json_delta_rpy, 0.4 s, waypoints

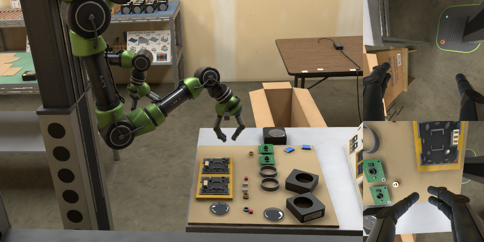R 470 -27 1012, 0 -1 -100, -100 -3 0, 16, tips 0 -17 146, 12 16 146, -12 17 147. L 140 226 980, 33 -1 -94, -94 0 -33, 126, tips 0 75 145, 12 -74 147, -12 -74 147. Base. Camera 500 -1380 1762, -13 88 -45, 99 11 -6

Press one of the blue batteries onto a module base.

{"right": {"position": {"x": -4.1, "y": -6.1, "z": 1.5}, "rotation": {"roll": 0.3, "pitch": -0.2, "yaw": 0.0}, "thumb": {"thumb_x": 0.0, "thumb_y": -0.1, "thumb_z": 0.0}, "index": {"index_x": 0.0, "index_y": 0.4, "index_z": 0.0}, "middle": {"middle_x": 0.0, "middle_y": -0.7, "middle_z": -0.1}}, "left": {"position": {"x": -3.8, "y": -4.3, "z": 2.0}, "rotation": {"roll": 0.4, "pitch": -0.2, "yaw": 0.0}}, "base": {"forward": 11.3, "left": 16.3, "turn_left": 0.0}}
